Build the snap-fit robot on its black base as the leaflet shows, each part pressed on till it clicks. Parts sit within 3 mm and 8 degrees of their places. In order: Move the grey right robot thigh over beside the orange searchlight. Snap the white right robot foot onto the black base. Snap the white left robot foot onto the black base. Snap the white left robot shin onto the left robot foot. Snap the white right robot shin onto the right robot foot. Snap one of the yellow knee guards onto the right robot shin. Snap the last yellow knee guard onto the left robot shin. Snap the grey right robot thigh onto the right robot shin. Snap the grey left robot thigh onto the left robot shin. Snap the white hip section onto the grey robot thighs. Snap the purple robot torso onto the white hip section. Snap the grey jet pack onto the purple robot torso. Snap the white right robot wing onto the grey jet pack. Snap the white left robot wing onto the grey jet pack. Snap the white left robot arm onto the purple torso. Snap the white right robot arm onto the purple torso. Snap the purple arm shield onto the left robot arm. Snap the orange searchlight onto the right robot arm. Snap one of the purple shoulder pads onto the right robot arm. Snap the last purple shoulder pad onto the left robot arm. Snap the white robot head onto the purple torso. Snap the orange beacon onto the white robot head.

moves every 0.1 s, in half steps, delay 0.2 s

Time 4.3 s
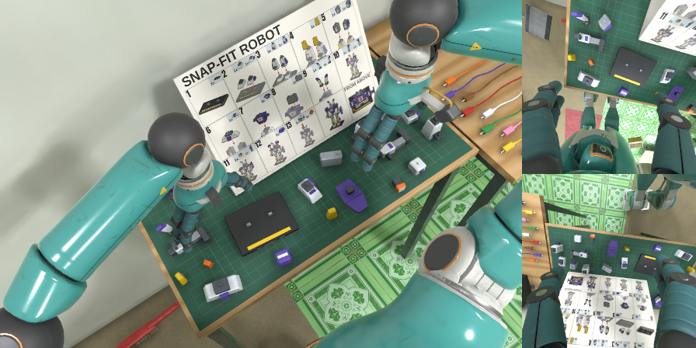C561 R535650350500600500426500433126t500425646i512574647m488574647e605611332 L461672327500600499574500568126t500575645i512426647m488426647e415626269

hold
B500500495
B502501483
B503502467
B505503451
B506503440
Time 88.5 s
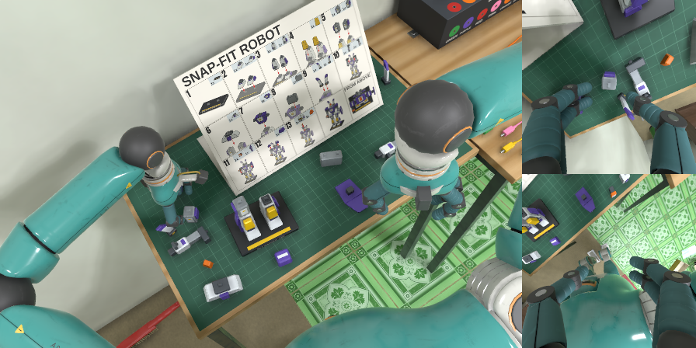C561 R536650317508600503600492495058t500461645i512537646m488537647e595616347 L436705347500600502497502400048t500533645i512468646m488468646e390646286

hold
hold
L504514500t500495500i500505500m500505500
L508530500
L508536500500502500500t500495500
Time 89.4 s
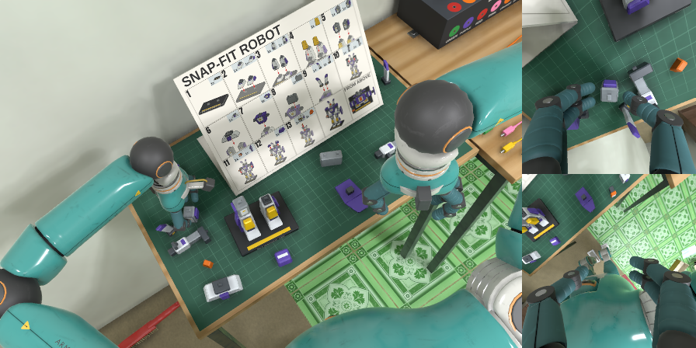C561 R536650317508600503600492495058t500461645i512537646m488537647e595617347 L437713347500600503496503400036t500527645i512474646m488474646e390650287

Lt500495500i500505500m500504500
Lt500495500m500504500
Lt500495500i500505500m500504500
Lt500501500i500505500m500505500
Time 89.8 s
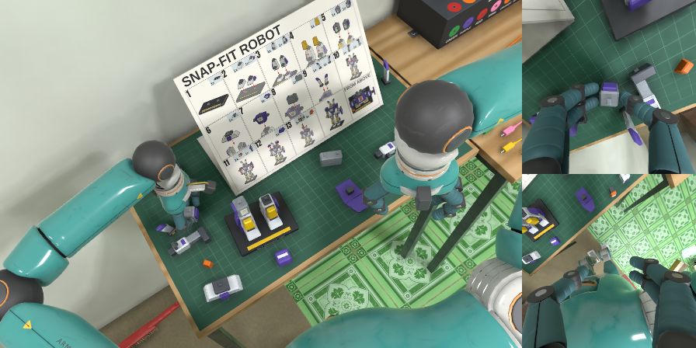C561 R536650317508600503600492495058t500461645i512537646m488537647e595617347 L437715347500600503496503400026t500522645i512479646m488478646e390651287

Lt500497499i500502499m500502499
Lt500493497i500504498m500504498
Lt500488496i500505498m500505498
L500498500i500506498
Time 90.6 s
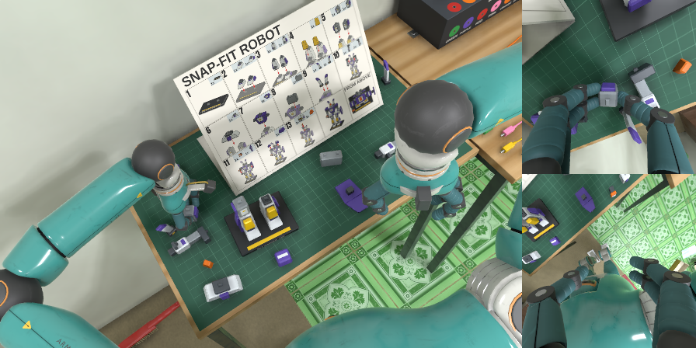C561 R536650317508600503600492495058t500461645i512537646m488537647e595617347 L437713347500600503496503400021t500518645i512481646m488480646e390650287

L568424533500472500500e548460552
L579432528500456500500e557462555
L587438516500448498500e556466549
L592440504500452498500e558464543
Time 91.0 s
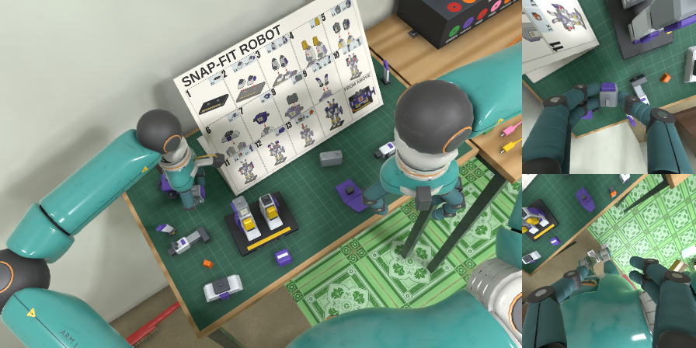C561 R536650317509600503600492495058t500461645i512537646m488537647e595616347 L446697352499600503507503400021t500518645i512481646m488480646e397643295

L594446488500470500500e556462535
L591456474
L570482455
L543510444
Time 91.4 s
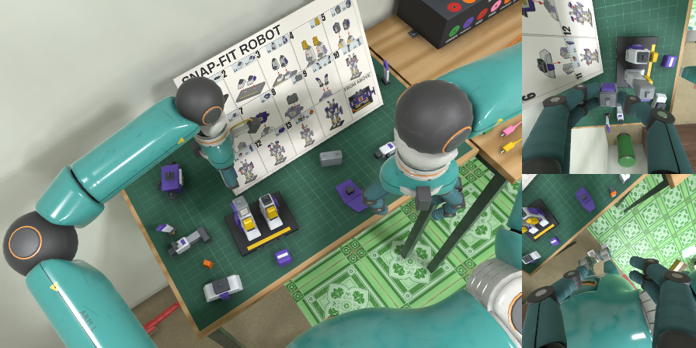C561 R536650317509600503600492495058t500461645i512537646m488537647e595617347 L466684353498600502538503407021t500518645i512481646m488480646e409635304

L518528461
L505534484
L502524498
hold
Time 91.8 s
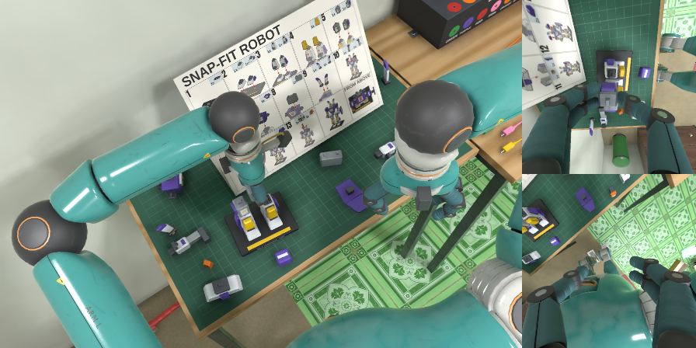C561 R536650317508600503600492495058t500461645i512537646m488537647e595617347 L476684344498600503538503408021t500518645i512481646m488480646e412633306

hold
hold
hold
L506504504
L514506507
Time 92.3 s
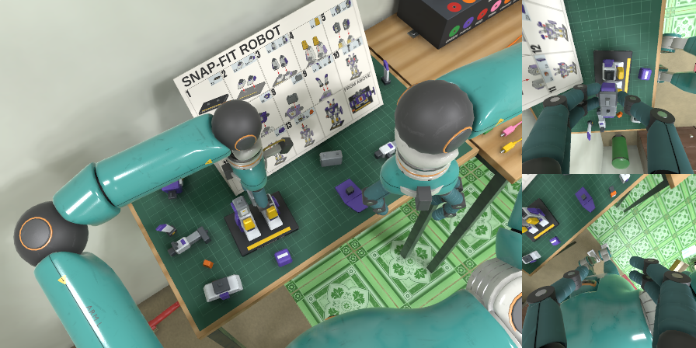C561 R536650317508600503600492495058t500461645i512537646m488537647e595617347 L477687343498600502538503408021t500518645i512481646m488480646e412635306

L518506507500502502500
L516504507
L510504506
L506506504502500500500
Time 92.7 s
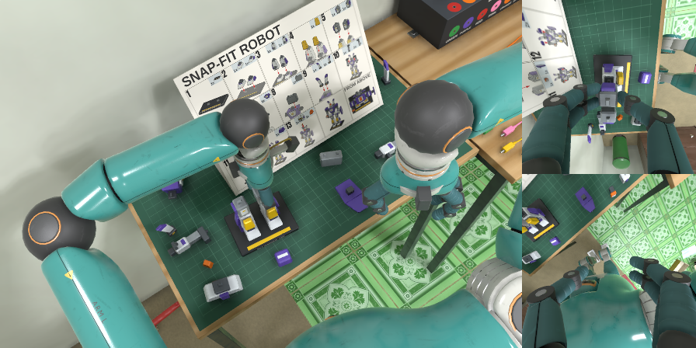C561 R536650317508600503600492495058t500461645i512537646m488537647e595617347 L480688345498600502537503407021t500518645i512481646m488480646e414635308

L502510502
L502512500
L500512500
L500512500
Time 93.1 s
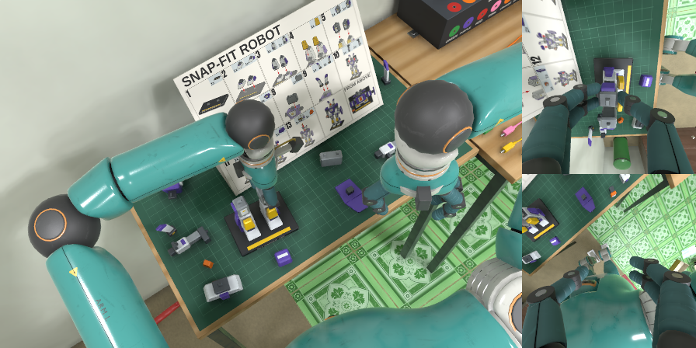C561 R536650317508600503600492495058t500461645i512537646m488537647e595617347 L481690345498600503537504407021t500518645i512481646m488480646e415636309

hold
hold
L500512500t500490496i500509497m500509497e498498498
L500520500t500483493i500514495m500514495
L498524500t500481492i500516494m500517494
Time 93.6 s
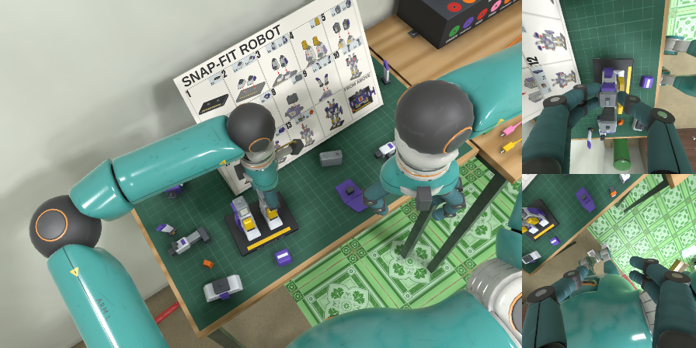C561 R536650317508600503600492495058t500461645i512537646m488537647e595617347 L481692345498600503537504407020t500518645i512481646m488480646e415637309

L498526500t500481492
L498528500t500481492m500516495
hold
hold
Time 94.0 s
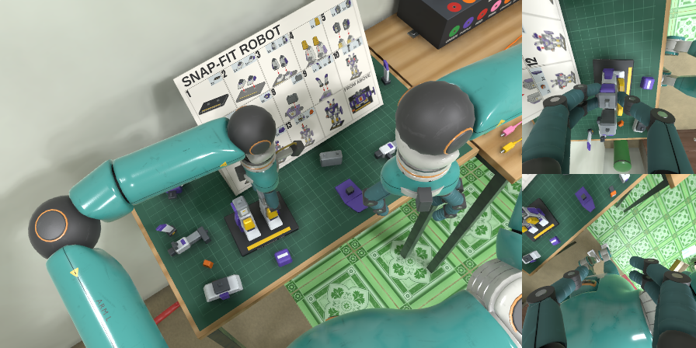C561 R537650316508600503600492495058t500461645i512537646m488537647e595617347 L481693345498600504537505407019t500517644i512482646m488481645e415636309

R484492501500502500500 L498514500t500486494i500512496m500512496
R466490500500504500500 L498504500t500495498i500504499m500504499
R438512497500512500500 L498502500t500501500i500499500m500499500
R416538492500524502500 L500502500t500502500i500498500m500498500
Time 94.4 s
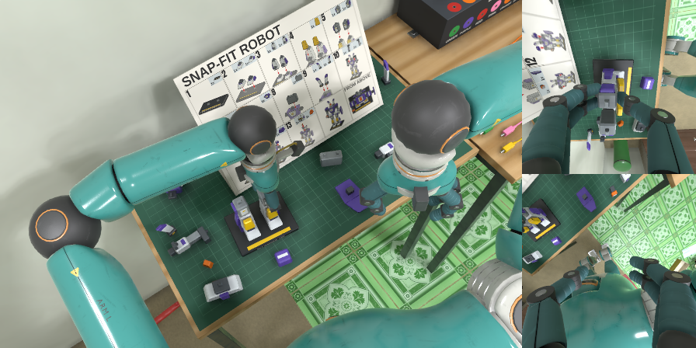C561 R534649316508600503599492494058t500461645i512537646m488537647e594616348 L481693345498600504537504407019t500517644i512482646m488480646e415637309

R403554488502534504500e416490512 Lt500503500i500497500m500497500
R401560491502540504500e416492506 L500498500t500504500i500496500m500496500
R401562491500542504500e416496504 L500484500t500515501i500487501m500488501
R403562490500546506500 L498464500t500521501i500480501m500481501
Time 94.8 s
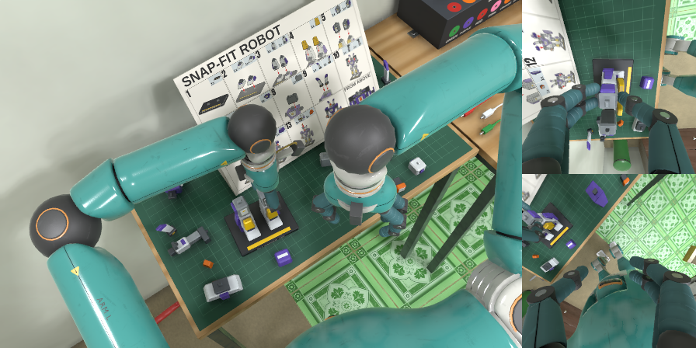C561 R516658315508600502596493475058t500461645i512537646m488537647e578614350 L481693345498600503537504407025t500520644i512479646m488478646e415637309

R403562488500548506500 L488442503500488500500t500519501
R403564488500548506500 L472434509500474498500
R403564490500550504500 L441456525500462498500
R405564490500550504500 L412486536498452498500
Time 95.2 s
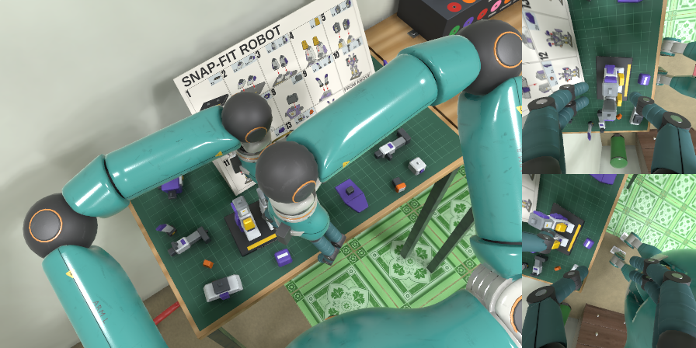C561 R495672312506600500583495444058t500461645i512537646m488537647e559614351 L479683346497600503543504410061t500540645i512461647m488461647e415633308

R403566490498548504500 L398506541498446498500
R405566490498546504500 L400510541500442498500e463506470
R407566490500542504500 L404514540500440500500e471506475
R409566490500538504500 L404514540500440500500e477510483
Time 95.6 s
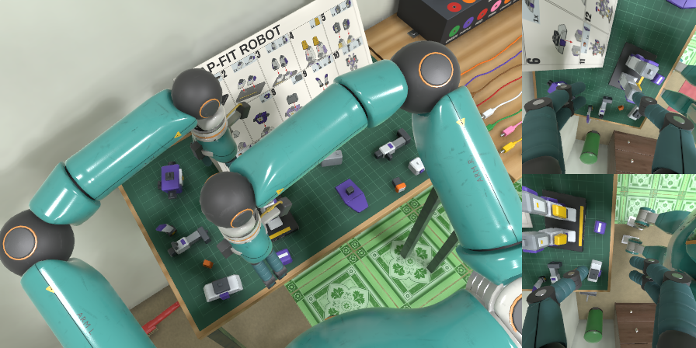C561 R475686310504600498557496418058t500461645i512537646m488537647e540618348 L461680354499600501573502431067t500542645i512459647m488459647e408632302

R420564492498532504500 L404518540500442500500e481512487
R436560495498524504500 L404522540500442500500e486512491
R462552498500512502500 L406530540500444500500
R484542499 L414540536500448500500
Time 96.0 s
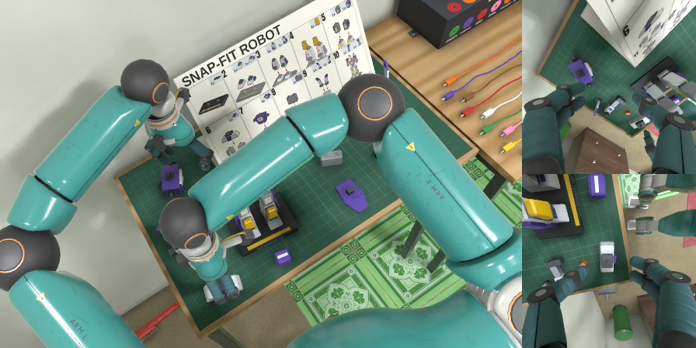C561 R456701308502600497534497406058t500461645i512537647m488537647e523625343 L440684363499600500595501470067t500542645i512459647m488459647e403634298

R496524498500502502500 L447560522500460500500
L482572509500470500500
R500500500 L498564502500484502500
L500546500
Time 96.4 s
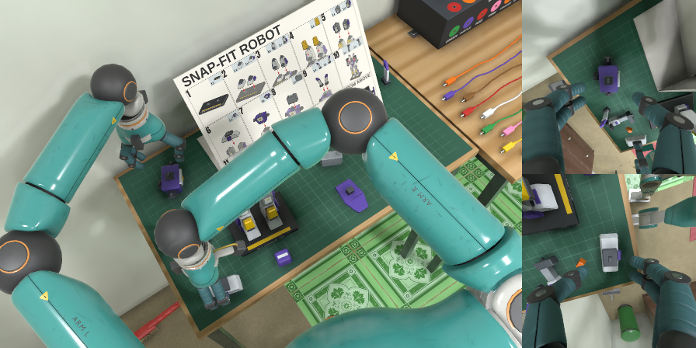C561 R453708308501600498530497405058t500461645i512537647m488537647e518630341 L425695369500600499600500505067t500542645i512459647m488459647e401639298

L500524500502500500500
hold
hold
L502500500500500500500
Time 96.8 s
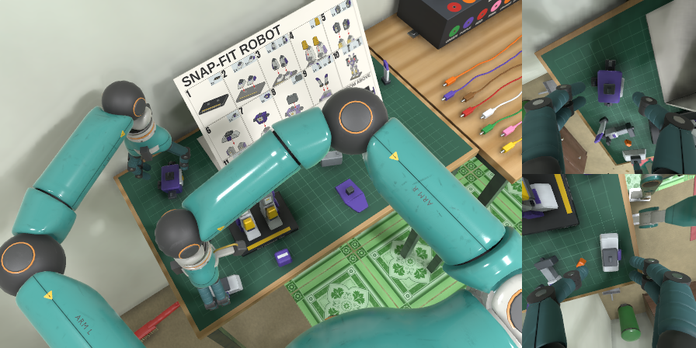C561 R453708308501600498530498405058t500461645i512537647m488537647e518630341 L425703369499600499600501509067t500542645i512459647m488459647e400644299

hold
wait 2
R506504498500498498500t500505500i500495500m500495500
R512510495
R512524495t500505500m500495500
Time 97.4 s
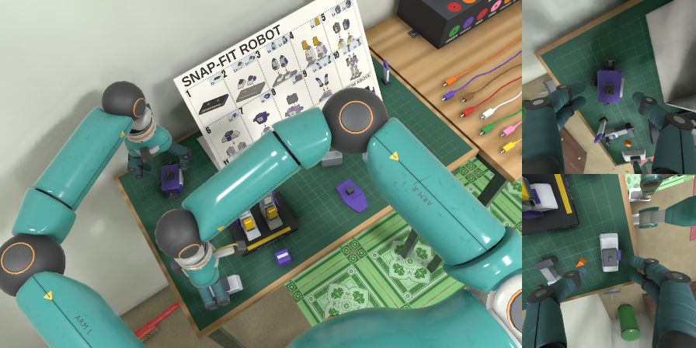C561 R453708307501600498530497405058t500461645i512537647m488537647e518630341 L425703369499600499600501509067t500542645i512459647m488459647e400644299

R506536498
R504542498t500506499i500495499m500495499
R500538500t500502500i500498500m500498500
R500528500t500500501i500500501m500501500
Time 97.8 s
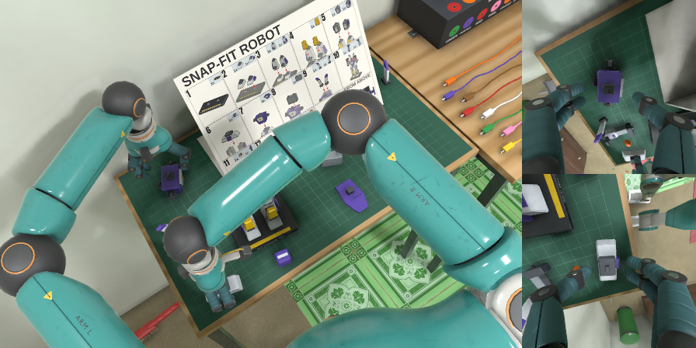C561 R455714307501600497531497405049t500466645i512532647m488532647e518632342 L425703369499600499600501509067t500542645i512459647m488459647e400644299

R500518500t500498501i500502501m500502501
Ri500501500m500501500
hold
hold
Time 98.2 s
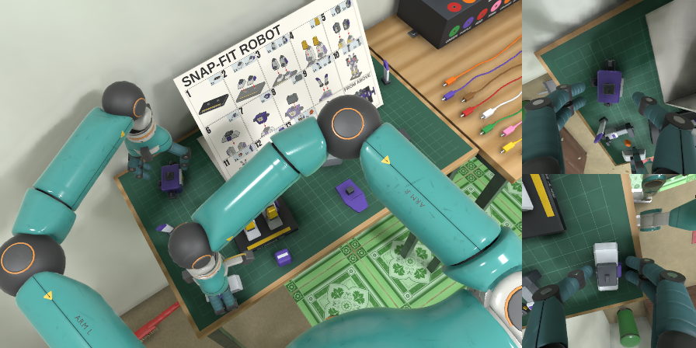C561 R455719307501600497531497405047t500467646i512532647m488532647e517635342 L425703369499600499600501509067t500542645i512459647m488459647e400644299

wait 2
R498500502t500506500i500495500m500495500
hold
Ri500495500m500495500
Rt500506500i500495500m500495500
Rt500506500i500495500m500495500
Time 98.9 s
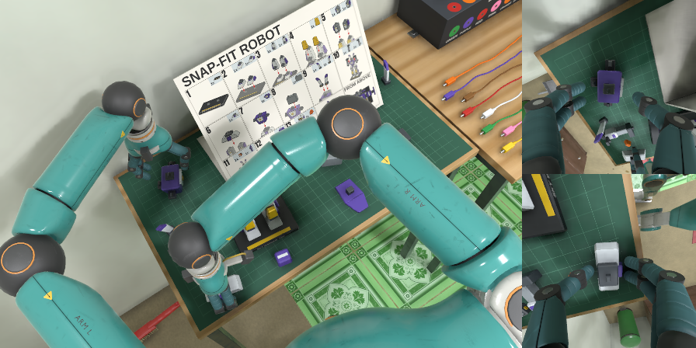C561 R455719307501600498531497405040t500471646i512529647m488529647e517635342 L425703369499600499600501509067t500542645i512459647m488459647e400644299

Rt500506500i500495500m500495500
Rt500500499i500495500m500500499
Rt500505498i500498499m500497499
Rt500509497i500496498m500494498
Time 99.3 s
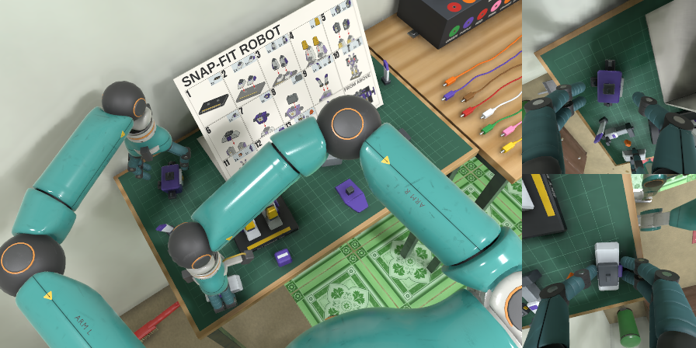C561 R455719307501600497531497405032t500475646i512524647m488525647e517635342 L425703369499600499600501509067t500542645i512459647m488459647e400644299

Rt500511497i500495498m500493499
R500496500t500508498i500496499m500494499
R502478500i500495499
R508454504
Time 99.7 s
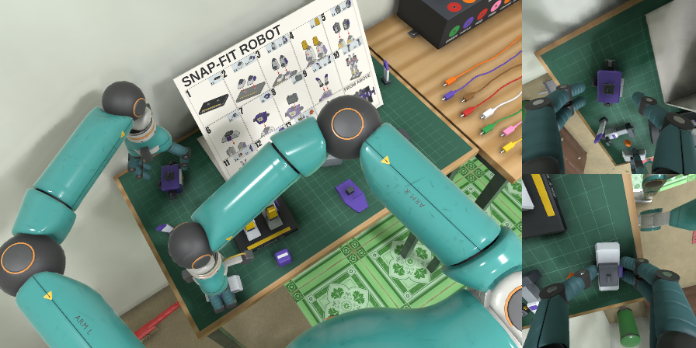C561 R455719307501600497531497405031t500477645i512524646m488525647e517635342 L425703369499600499600501509067t500542645i512459647m488459647e400644299

R531436513500498500500m500493498
R555428524500496500500e561448521
R572428535500494500500
R576432543500494500500
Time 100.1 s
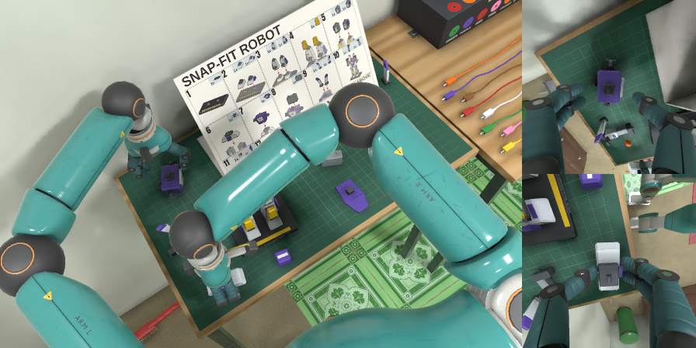C561 R459708309501600498532497405031t500477645i512524646m488525647e521630344 L425703369499600499600501509067t500542645i512459647m488459647e400644299

R563430555500494500500t500509497i500494498m500492498
R541426568500492498500t500510497i500493498
R510428580500492498500m500491498
R486436585500492500500
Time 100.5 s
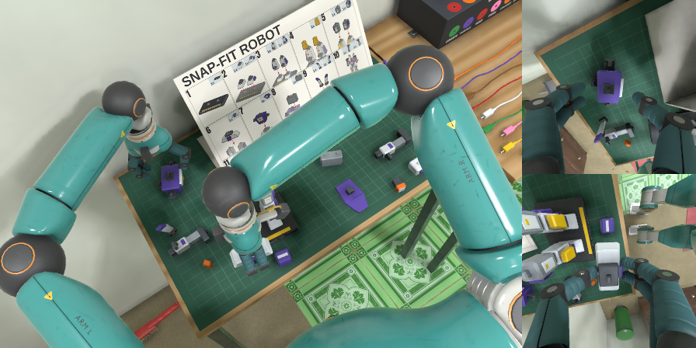C561 R474693319501600498536498407030t500477645i512524646m488525646e539621350 L425703369499600499600501509067t500542645i512459647m488459647e400644299

R476450579500494500500
R477464567500496500500
R484494543
R491518520
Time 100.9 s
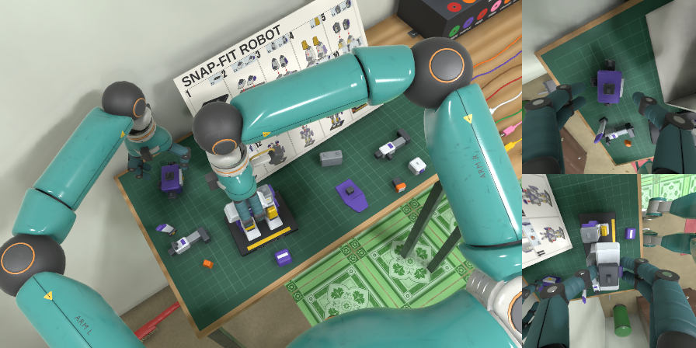C561 R471680337501600497541497409030t500477645i512523646m488525646e545620351 L425703369499600499600501509067t500542645i512459647m488459647e400644299

R496520506
R498508502502500500500
hold
hold
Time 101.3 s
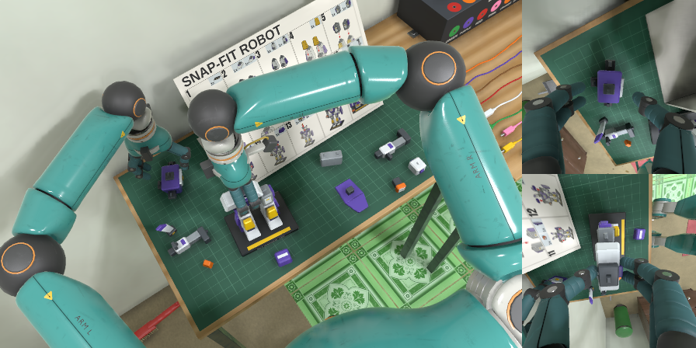C561 R469682341501600497541497409030t500477645i512523646m488525646e544622352 L425703369499600499600501509067t500542645i512459647m488459647e400644299

hold
R508502504500498500500
R516504507498496502500
R518506509498496502500
R516504507
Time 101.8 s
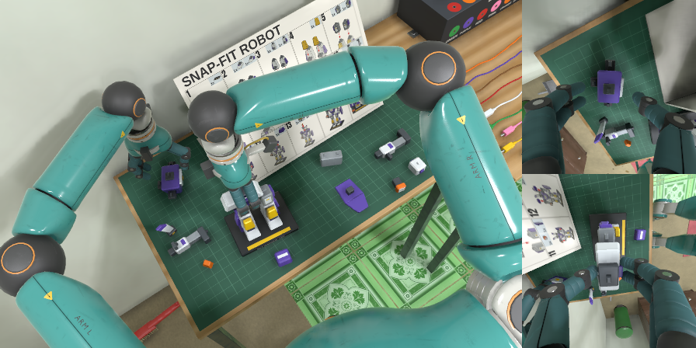C561 R470682341501600498542498409030t500477645i512523646m488525646e544622352 L425703369499600499600501509067t500542645i512459647m488459647e400644299

R510506506500498500500
R506508504
R504510502500498500500
R502512500e502498500
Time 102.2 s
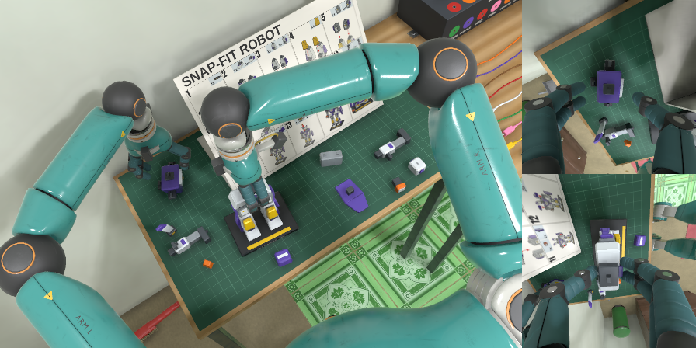C561 R473683343500600497544497410030t500477645i512523646m488525646e548623354 L425703369499600499600501509067t500542645i512459647m488459647e400644299

R500512500
R500510500
L500500500
hold
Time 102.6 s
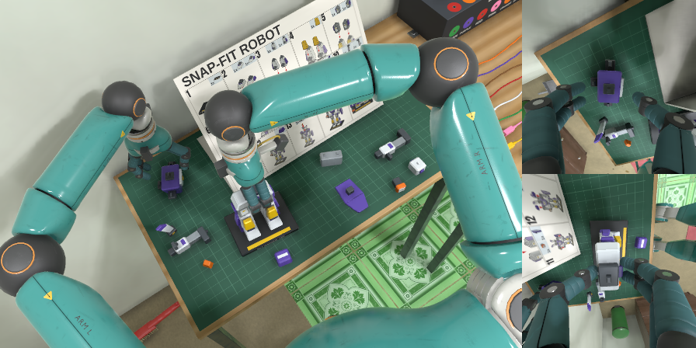C561 R474686343500600497545497411030t500477645i512523646m488525646e549623354 L425703369499600499600501509067t500542645i512459647m488459647e400644299

hold
R500512500t500516494i500489497m500487496
R500520500t500522491i500485495m500482494
R500526500i500484495
R500530500
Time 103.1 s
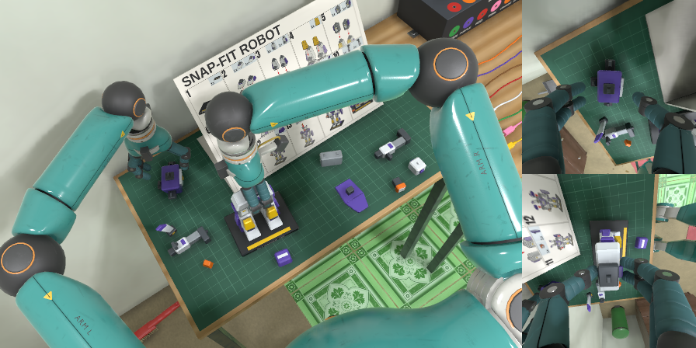C561 R474687343500600497545498411030t500477645i512523646m488525646e549624354 L425703369499600499600501509067t500542645i512459647m488459647e400644299

hold
R500528500m500483496
hold
hold
R500516500t500511496i500492498m500491498 L502518502t500495500i500505500m500505500
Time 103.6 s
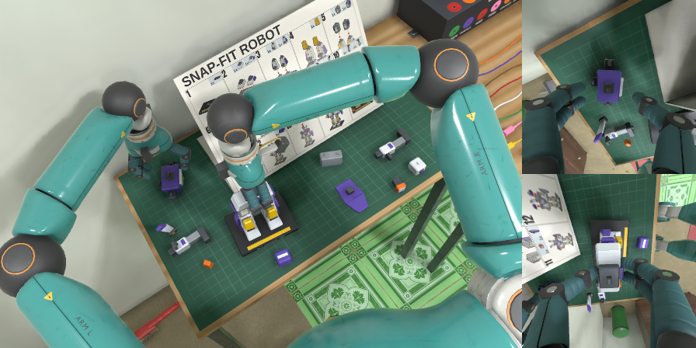C561 R474687343499600497545498411029t500478644i512522645m488525645e549624355 L425703369499600499600501509067t500542645i512459647m488459647e400644299

R500504500t500499500i500499500m500499500 L504534502498498502500
R498502500t500499500i500501500m500501500 L502538502t500495500i500505500m500505500
Rt500498500i500503500m500503500 L500532502t500495500i500505500m500505500
R500502500t500497500i500504500m500504500 L500526500t500495500i500505500m500505500
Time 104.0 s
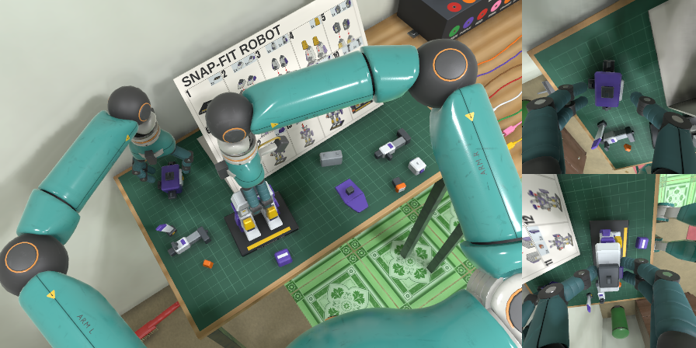C561 R474687343500600497545497411031t500476645i512523646m488526646e549624354 L426708369498600499599502510059t500539645i512462647m488462647e400646299

R500498500t500490500i500508500m500508500 L500518500t500495500i500505500m500505500
R500480500t500486501i500512501m500511501 Lt500495500i500505500m500505500
R502462502500498500500t500489501i500510501m500507501 Lt500495500i500505500m500505500
R515448511500482500500i500506501 Lt500495500i500505500m500505500
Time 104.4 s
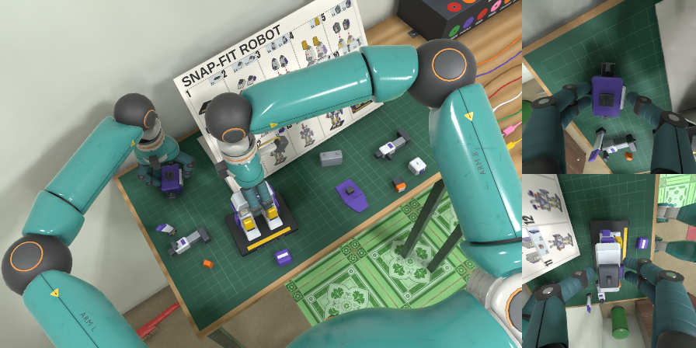C561 R474687343500600497545497411042t500470645i512529646m488531646e548624354 L426712369498600499599502510049t500533645i512467647m488467647e400648300

R529450525500464500500 Lt500495500i500506500m500506500
R550482546502446502500 Lt500498499i500502499m500502499
R567522561502436500500 Lt500495499i500504499m500504499
R571544565502430500500 Lt500490497i500507498m500506498
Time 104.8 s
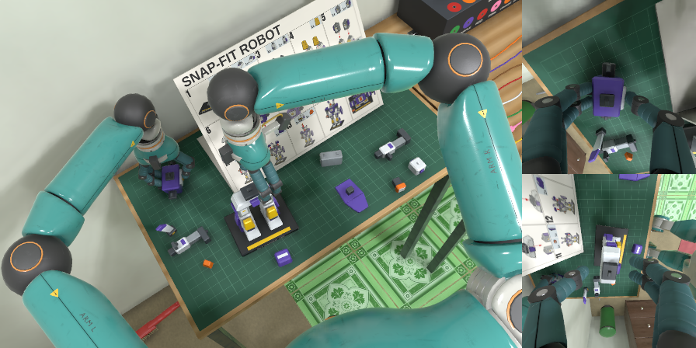C561 R478677347500600497561498421057t500462646i512537647m488537647e552621354 L426712369498600499599502510043t500531646i512471647m488471647e400648300

R569546563502428500500e567536519 Lt500489497m500507498
R567546561502426500500e565532513 Li500508498m500508498e502492500
R567546559502426500500 Lt500490498
R569550561502428500500
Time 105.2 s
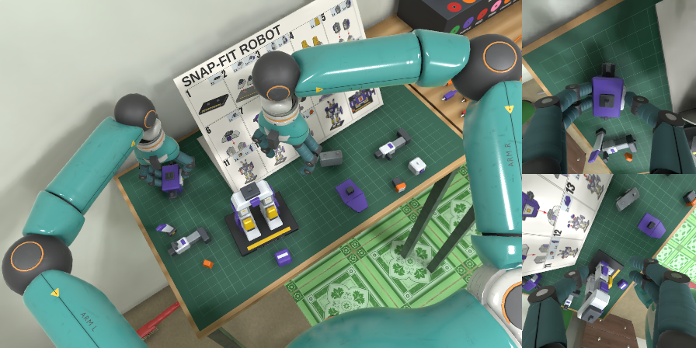C561 R493685361501600499592498462058t500462646i512537647m488537647e566629359 L426713369498600498599502510041t500529645i512471647m488471646e400648300

R567554561502432498500
R561556555502442498500
R550554546502454500500
R531550529500474500500
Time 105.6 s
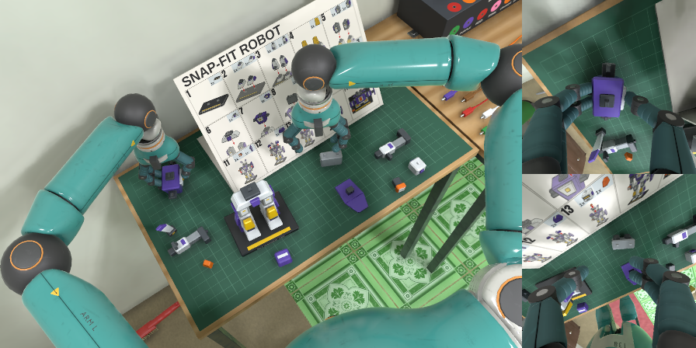C561 R508697374502600500599498512058t500462646i512537647m488537647e580637361 L426712369498600499599502510041t500530645i512471646m488471646e400647300

R515544513500490500500
R504526504
hold
hold
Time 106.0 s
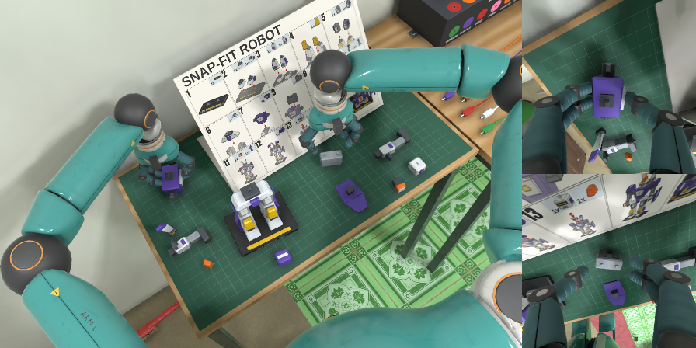C561 R514707379502600501596498529058t500462646i512537647m488537647e586643361 L426713369498600499599502510041t500530645i512471646m488471646e400647300

hold
hold
L504476498
L510452494500504500500
R500500500 L529432481500516500500
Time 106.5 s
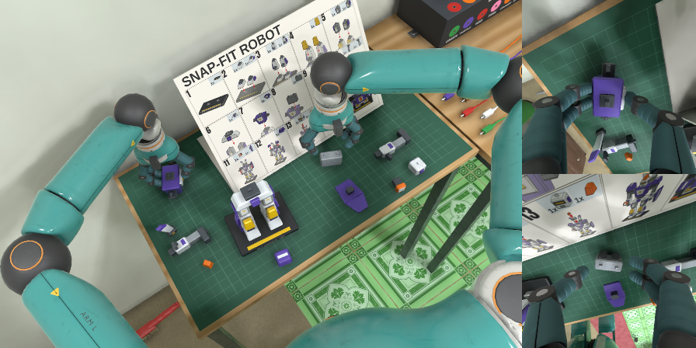C561 R514707379502600501596498529058t500462646i512537647m488537647e586644361 L426712369498600498599502510041t500530645i512471646m488471646e400647300

L549426468500532500500
L560426459500548500500
L564430457500558498500
L564434457500562498500
